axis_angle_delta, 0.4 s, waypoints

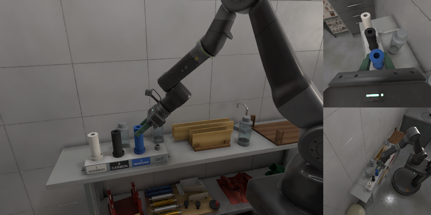R 437 452 142, 14 73 -67, 98 -18 0, 37. Base. Camera -279 491 500, 92 -18 -34, -20 -98 -3

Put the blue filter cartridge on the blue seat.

position: -0.1 -0.1 -1.0; rotation: -0.98 0.18 -0.04 0.4; gripper: 2.9
base: 0.0 0.0 0.0
